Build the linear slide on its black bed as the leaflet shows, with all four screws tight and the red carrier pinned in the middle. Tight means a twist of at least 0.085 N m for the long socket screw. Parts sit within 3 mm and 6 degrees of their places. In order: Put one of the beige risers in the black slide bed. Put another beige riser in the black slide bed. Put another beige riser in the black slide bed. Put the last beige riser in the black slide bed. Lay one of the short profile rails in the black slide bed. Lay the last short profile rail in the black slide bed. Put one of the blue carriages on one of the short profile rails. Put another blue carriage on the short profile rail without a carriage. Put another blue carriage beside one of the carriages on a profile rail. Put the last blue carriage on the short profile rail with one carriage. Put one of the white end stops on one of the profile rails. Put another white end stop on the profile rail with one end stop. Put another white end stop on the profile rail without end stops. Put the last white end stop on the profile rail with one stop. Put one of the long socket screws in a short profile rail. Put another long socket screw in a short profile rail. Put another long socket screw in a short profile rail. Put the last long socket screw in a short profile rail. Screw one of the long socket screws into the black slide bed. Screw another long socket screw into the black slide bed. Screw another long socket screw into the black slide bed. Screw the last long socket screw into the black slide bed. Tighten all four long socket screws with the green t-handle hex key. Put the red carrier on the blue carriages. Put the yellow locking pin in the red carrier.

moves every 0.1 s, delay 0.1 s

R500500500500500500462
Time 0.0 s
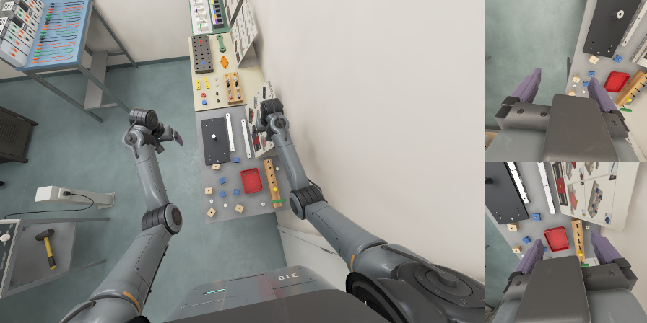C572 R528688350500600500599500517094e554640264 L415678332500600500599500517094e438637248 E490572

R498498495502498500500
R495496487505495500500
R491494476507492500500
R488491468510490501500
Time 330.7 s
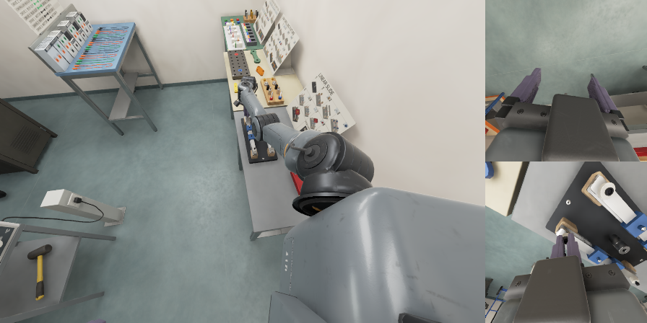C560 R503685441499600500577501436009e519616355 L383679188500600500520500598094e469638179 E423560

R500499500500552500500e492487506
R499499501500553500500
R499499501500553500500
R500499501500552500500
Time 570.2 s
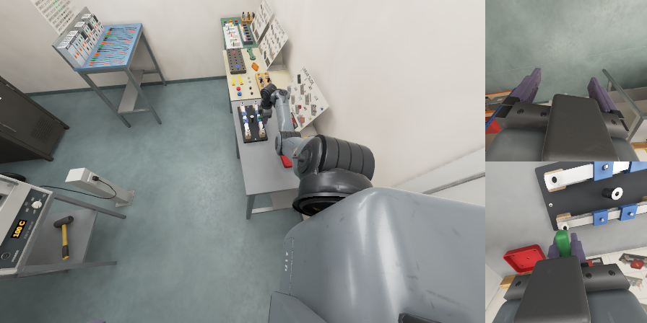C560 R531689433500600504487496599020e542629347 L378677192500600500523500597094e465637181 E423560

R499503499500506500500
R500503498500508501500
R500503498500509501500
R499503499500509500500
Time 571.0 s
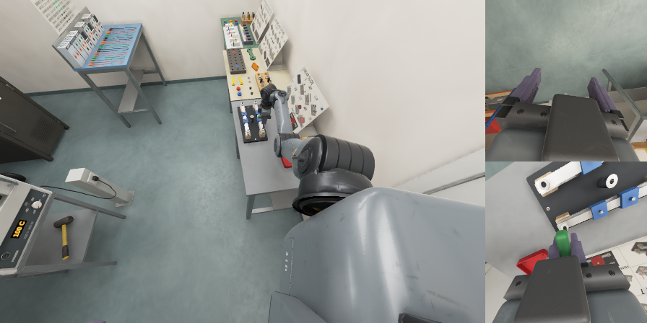C560 R531689433500600504512496599020e541630345 L378677192500600500523500597094e465637181 E423560

R499503498500509500500
R499503498500509500500
R499503498500509500500
R500503499500507501500
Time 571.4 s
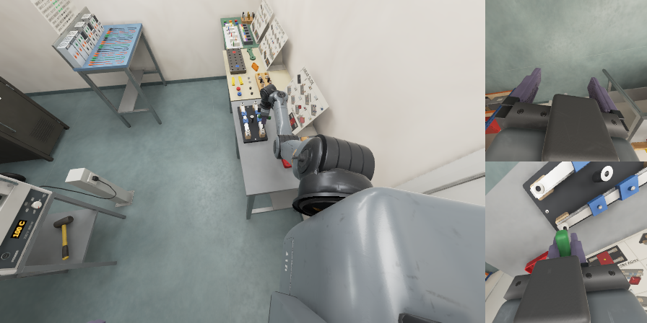C560 R531689433501600505525495597020e541631344 L378677192500600500523500597094e465637181 E423560

R501502499499504501500
hold
R500501499
hold
R500500500
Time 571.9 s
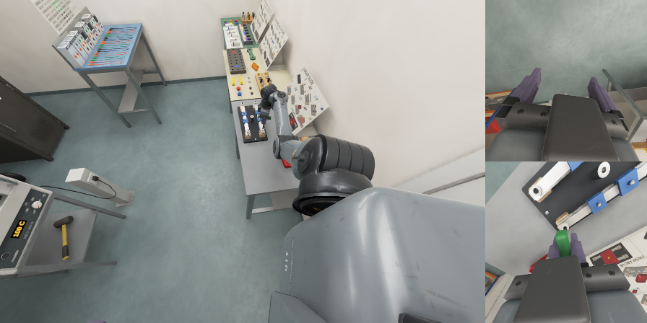C560 R531689433500600504529496596020e540631344 L378677192500600500523500597094e465637181 E423560

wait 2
R499500501
hold
R500500500
hold
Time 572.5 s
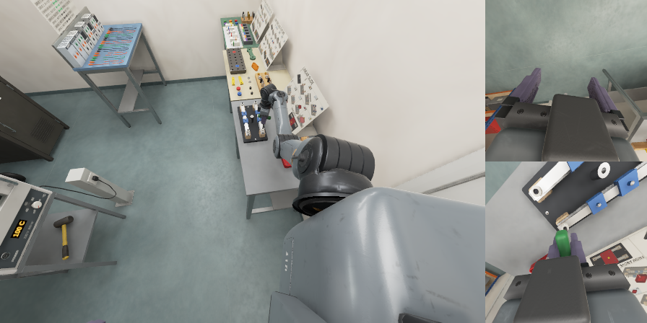C560 R531689433500600504529496596020e540631344 L378677192500600500523500597094e465637181 E423560

hold
R500501501
R500502501
R500503501
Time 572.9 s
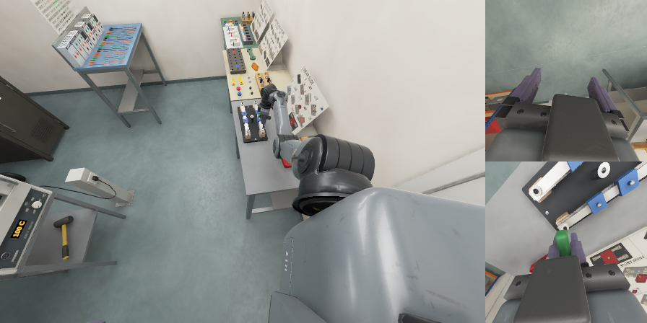C560 R531689433500600504529496596020e540631345 L378677192500600500523500597094e465637181 E423560

R500503499501498500500
R500503499501494500500
R499503499500491499500
R499503500499491499500
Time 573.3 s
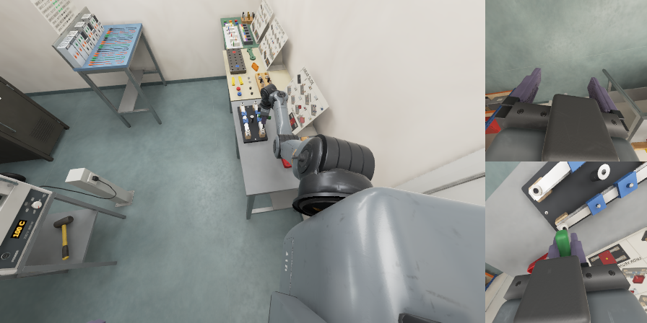C560 R531689434500600505523495597020e541630345 L378677192500600500523500597094e465637181 E423560

R500503499500491500500
R500503499500491500500
R500503498500490500500
R500503498500490500500
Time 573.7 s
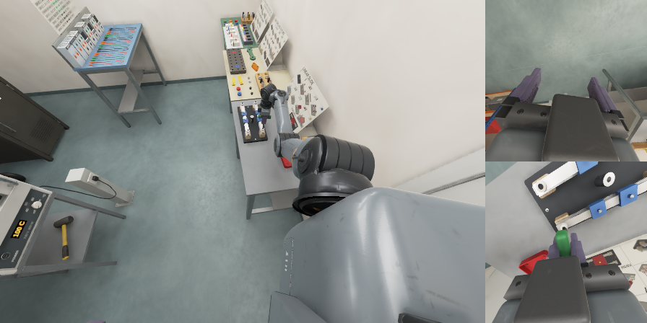C560 R531689434500600504510496599020e541630346 L378677192500600500523500597094e465637181 E423560

R500503498500491500500
R499503499499491499500
R500503499499491499500
R500503498500491500500
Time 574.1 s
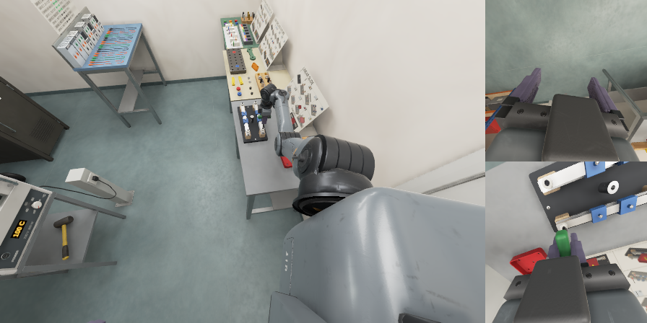C560 R531689434500600504495496600020e542629347 L378677192500600500523500597094e465637181 E423560

R500503498500493500500
hold
R500502499
R500502498500499500500
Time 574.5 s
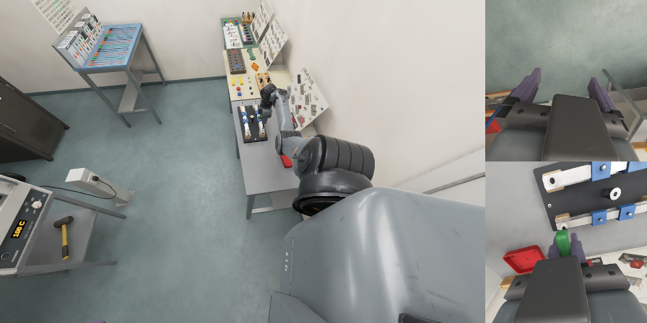C560 R531689434500600504488496599020e542628347 L378677192500600500523500597094e465637181 E423560

R500501498
R501500499
hold
hold
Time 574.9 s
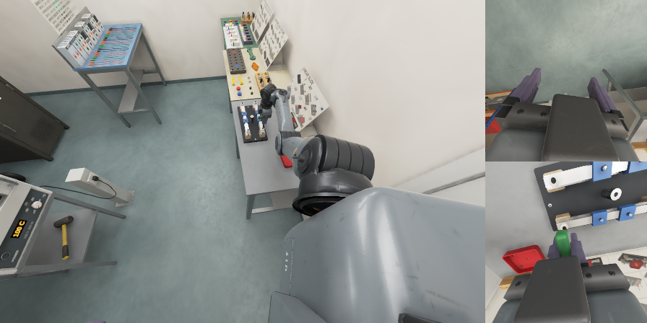C560 R531689433500600504487496599020e542629347 L378677192500600500523500597094e465637181 E423560

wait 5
R501502500
R501503500
hold
R500503499500502500500
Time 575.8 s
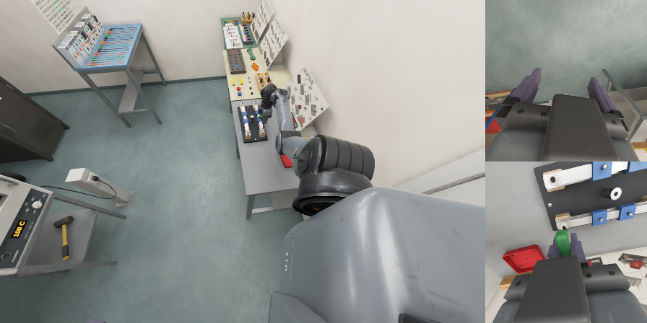C560 R531689434500600504487496599020e543628347 L378677192500600500523500597094e465637181 E423560

R500503499500506500500
R500503499500508500500
R500503499500509500500
R499503498500510500500
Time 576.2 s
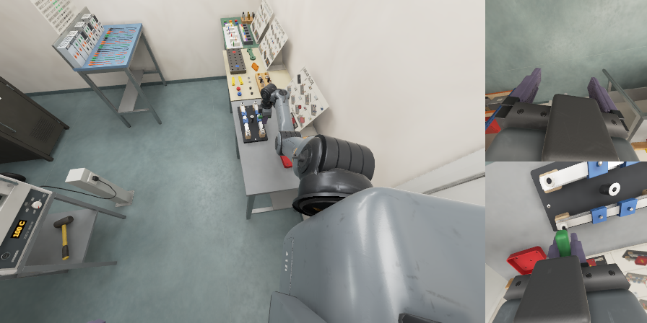C560 R531689434500600504498496600020e542629346 L378677192500600500523500597094e465637181 E423560

R499503498500509500500
R500503498500509501500
R500503498500509501500
R499503499499509500500
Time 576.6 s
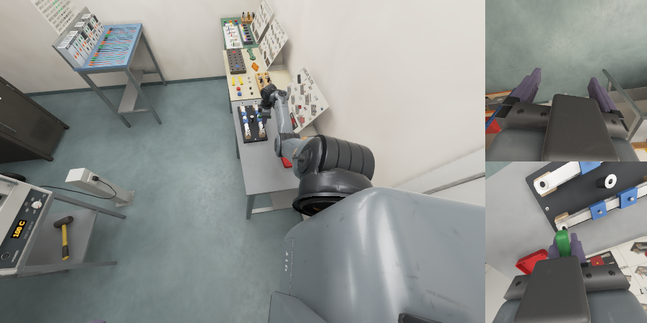C560 R531689434500600505510495599020e542630345 L378677192500600500523500597094e465637181 E423560

R499503499499510500500
R500503498500510501500
R500503498500509501500
R499503498500507500500
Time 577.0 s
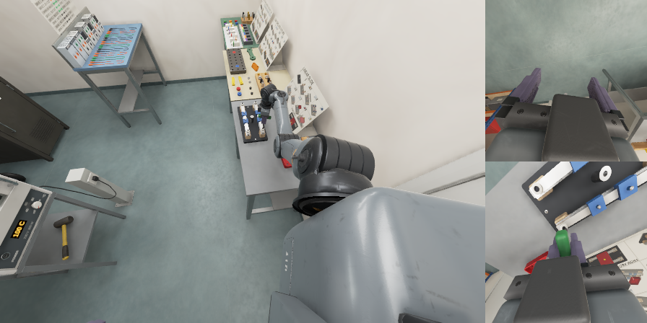C560 R531689434500600505524495597020e541631345 L378677192500600500523500597094e465637181 E423560

hold
R500502499
R500501499
hold
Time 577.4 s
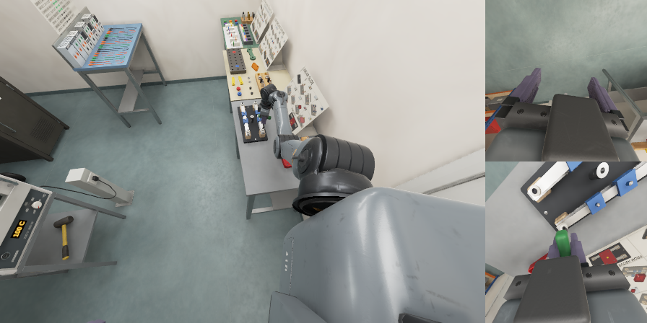C560 R531689434501600505528495596020e541631344 L378677192500600500523500597094e465637181 E423560

R500500498
hold
hold
R500499500
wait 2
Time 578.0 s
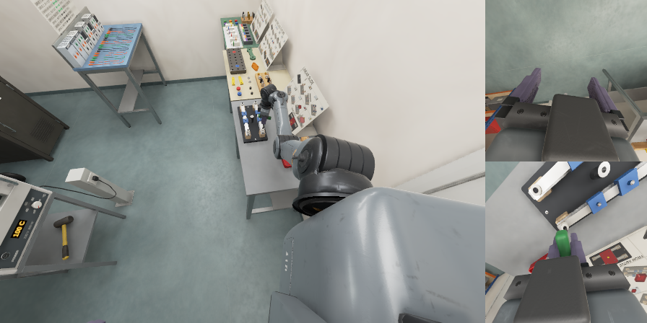C560 R531689433501600505528495596020e540631344 L378677192500600500523500597094e465637181 E423560

hold
R500501500
R500502500
R501502501
R501503501
R501503500500498500500
R500503499500495500500
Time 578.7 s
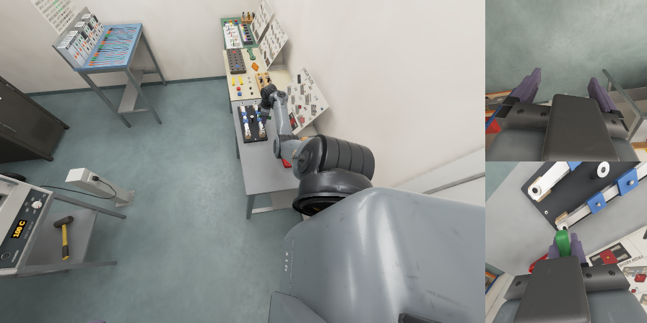C560 R531689433500600504528496596020e541631344 L378677192500600500523500597094e465637181 E423560

R500503499500492500500
R500503498500490500500
R500503498500491500500
R500503498500491499500
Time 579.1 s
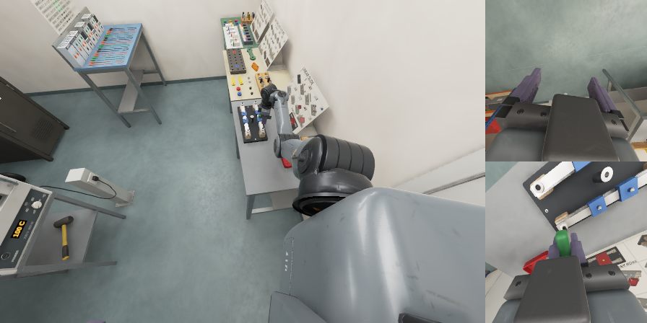C560 R531689433500600505516495599020e541631345 L378677192500600500523500597094e465637181 E423560

R500503499499490499500
R500503499499490500500
R500503499500491500500
R500503498500491499500
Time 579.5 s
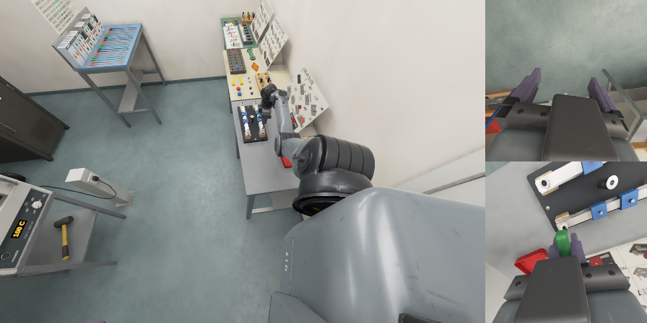C560 R531689433500600504502496600020e542629346 L378677192500600500523500597094e465637181 E423560

R500504498500491499500
R500503499499490500500
R500503499499493500500
R500502498500497500500
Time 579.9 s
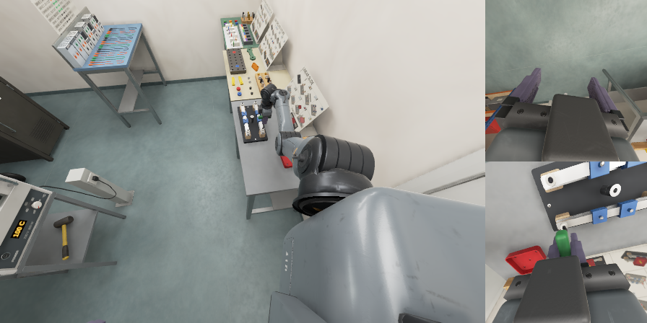C560 R531689433500600504489496599020e542628347 L378677192500600500523500597094e465637181 E423560

hold
hold
R500500499
R501500499
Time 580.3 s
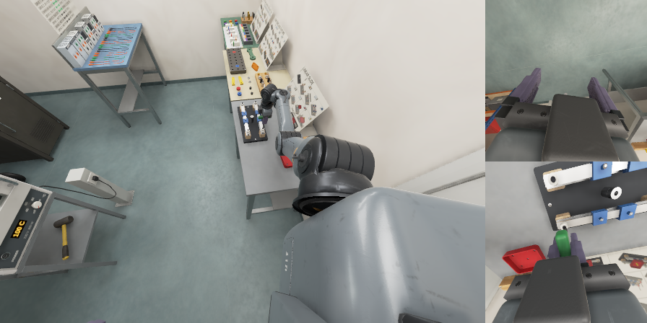C560 R531689433500600505487495599020e542629347 L378677192500600500523500597094e465637181 E423560

R501500499
hold
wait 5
R500502500
R500503500
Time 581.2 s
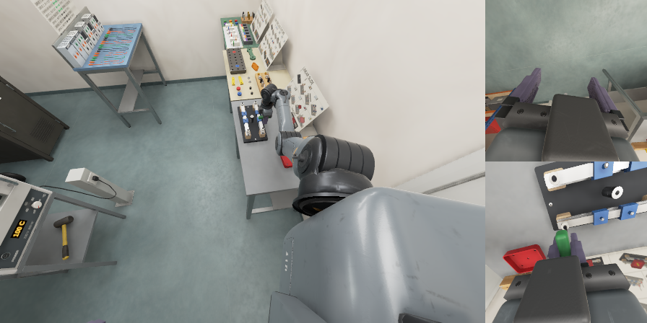C560 R532689433500600504487496599020e542629347 L378677192500600500523500597094e465637181 E423560

hold
R500503499500502500500
R500503499500505500500
R500503498500508500500
